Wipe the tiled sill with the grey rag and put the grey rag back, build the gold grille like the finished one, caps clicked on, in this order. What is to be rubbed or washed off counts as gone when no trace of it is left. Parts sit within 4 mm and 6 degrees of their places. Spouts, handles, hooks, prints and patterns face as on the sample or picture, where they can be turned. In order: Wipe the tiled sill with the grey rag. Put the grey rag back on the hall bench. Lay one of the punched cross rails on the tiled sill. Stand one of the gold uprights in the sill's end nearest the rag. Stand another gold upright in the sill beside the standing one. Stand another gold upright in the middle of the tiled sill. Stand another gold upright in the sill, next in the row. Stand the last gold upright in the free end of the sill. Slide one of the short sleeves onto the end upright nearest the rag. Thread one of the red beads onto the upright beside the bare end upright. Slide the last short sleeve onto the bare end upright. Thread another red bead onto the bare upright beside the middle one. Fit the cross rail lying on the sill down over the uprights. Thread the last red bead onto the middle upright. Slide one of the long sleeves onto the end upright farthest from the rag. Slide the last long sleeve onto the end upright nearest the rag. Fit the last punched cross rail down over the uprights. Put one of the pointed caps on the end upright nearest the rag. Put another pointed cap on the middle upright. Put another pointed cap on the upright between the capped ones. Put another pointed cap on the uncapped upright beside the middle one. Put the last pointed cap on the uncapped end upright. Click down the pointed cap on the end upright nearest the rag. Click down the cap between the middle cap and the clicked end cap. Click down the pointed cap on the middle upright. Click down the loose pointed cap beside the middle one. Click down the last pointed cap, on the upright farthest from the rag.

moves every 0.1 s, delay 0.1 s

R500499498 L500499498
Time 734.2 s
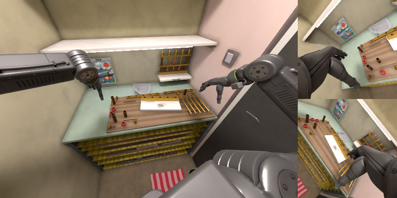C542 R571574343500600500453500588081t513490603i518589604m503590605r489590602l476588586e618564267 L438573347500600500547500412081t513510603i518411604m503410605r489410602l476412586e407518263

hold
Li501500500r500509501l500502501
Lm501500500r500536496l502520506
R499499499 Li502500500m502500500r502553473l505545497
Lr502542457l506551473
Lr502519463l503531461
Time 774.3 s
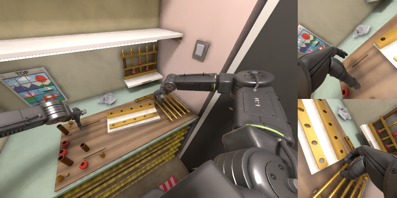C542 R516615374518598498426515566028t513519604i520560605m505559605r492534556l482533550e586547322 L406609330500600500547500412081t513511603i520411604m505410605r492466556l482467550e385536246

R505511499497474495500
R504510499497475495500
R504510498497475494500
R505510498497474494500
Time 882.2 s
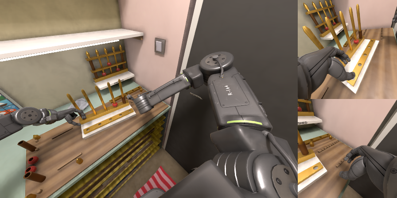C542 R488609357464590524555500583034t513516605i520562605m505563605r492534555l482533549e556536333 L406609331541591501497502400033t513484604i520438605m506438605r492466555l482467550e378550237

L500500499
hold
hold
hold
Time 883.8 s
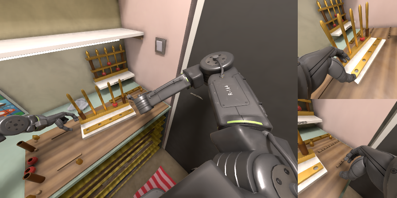C542 R489609357464590524555500583034t513516605i520562605m505563605r492534555l482533549e558536332 L399608322541591508512503401045t513489604i520432605m506432605r492466555l482467550e376546224

L464509462501475498500e496504456
L465510465500475498500e497512458
L466510468500474498500e499514460
L467510470501474499500e500513466
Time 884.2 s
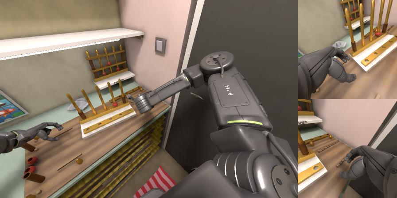C542 R489609357464590524555500583034t513516605i520562605m505563605r492534555l482533549e558536332 L387610310539590520538503408045t513489604i520432605m506432605r492466555l482467550e374546209

L468510472501474499500e502510470
L469510474501474499500
L470509476501474499500
L472510478501474499500
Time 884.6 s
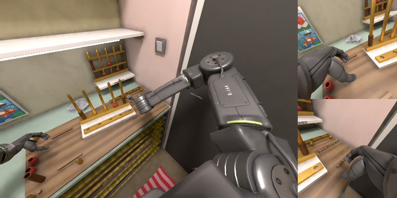C542 R488609357464590524555500583034t513516605i520562605m505563605r492534555l482533549e557536332 L376614302534589531563503422045t513489604i520432605m506432605r492466555l482467550e375551199

L473510479501474499500
L474511480501474499500
L475512482501474498500
L475512483501474499500
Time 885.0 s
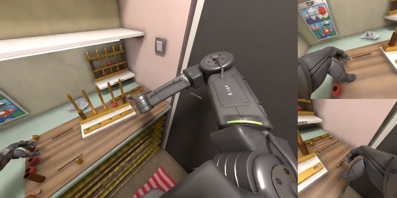C542 R488609357464590524555500583034t513516605i520562605m505563605r492534555l482533549e558536332 L366618295525588540582502443045t513489604i520432605m506432605r492466555l482467550e375553193

L476513485501474499500
L478513487502474499500
L481514489502475499500
L485514492501478499500
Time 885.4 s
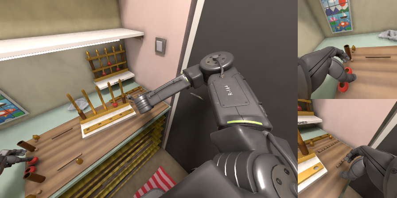C542 R488609357464590524555500583034t513516605i520562605m505563605r492534555l482533549e557536332 L358622290514587547595501469045t513489604i520432605m506432605r492466555l482467550e376555192

L490513494501481499500
L493511497500486500500
L497508498500490500500
hold
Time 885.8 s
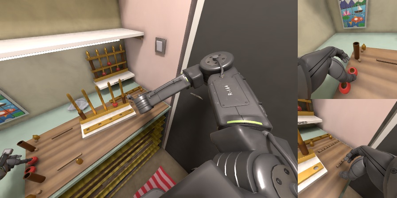C542 R488609357464590524555500583034t513516605i520562605m505563605r492534555l482533549e558536332 L353626288505587550599500489045t513489604i520432605m506432605r492466555l482467550e375557195

hold
hold
hold
L501505501e499500507
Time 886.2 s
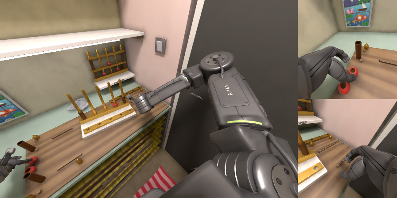C542 R488609357464590524555500583034t513516605i520562605m505563605r492534555l482533549e557536332 L353627288502587550600500495045t513489604i520432605m506432605r492466555l482467550e375557197

L501512502e499502510
L501519503e499505513
L501524503e499507515
L502523503e499506515
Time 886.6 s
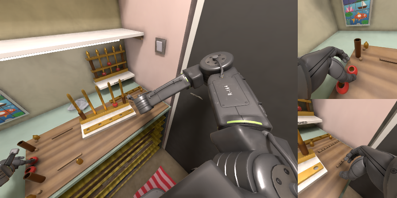C542 R488609357464590524555500583034t513516605i520562605m505563605r492534555l482533549e557536332 L352631289502587550600500495045t513489604i520432605m506432605r492466555l482467550e375558199

L501518503
L501510502
hold
hold
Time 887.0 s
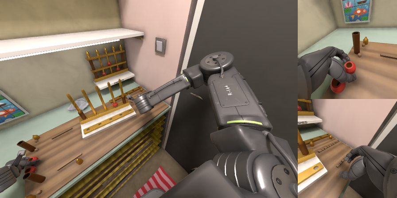C542 R488609357465590524555500583034t513516605i520562605m505563605r492534555l482533549e558536332 L353637290502587550600500495045t513489604i520432605m506432605r492466555l482467550e375560203

Lt500497500i500503500m500503500
Lt500495500i500508500m500508500
Lt500495500i500505500m500510500
Lt500496500i500505500m500505500
Lt500496500i500504500m500504500
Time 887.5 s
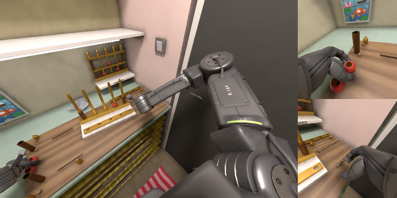C542 R488609357464590524555500583034t513516605i520562605m505563605r492534555l482533549e557536332 L353638290502587550600500495035t513485604i520438605m506439605r492466555l482467550e374560203

Li500504500m500502500
Lt500499500i500499500
Lt500493499i500501500m500504499r500500499l500500499
Lt501488498i499504499m499506498r500500497l500500498
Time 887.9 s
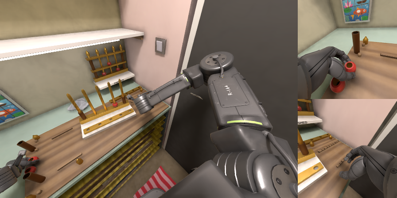C542 R488609357464590524555500583034t513516605i520562605m505563605r492534555l482533549e557536332 L353638290502587550600500495031t513484604i520441605m506441606r492466555l482467550e374560203

Lt501487498i499505499l501500498
L501498499t500487497i499507498m500509497r500500498l501500498
L501493499r500500498l501500498
L502484500t500487497i500507499r500500498l500500498
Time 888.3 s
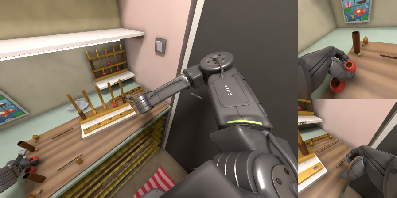C542 R488609357464590524555500583034t513516605i520562605m505563605r492534555l482533549e557536332 L353638290502587550600500495028t513482604i519441605m505441605r492466553l483467548e374560203

L508470503i500506499r500500498l500500498
L516458507
L526449514500499500500r499500498l500500498
L535445521
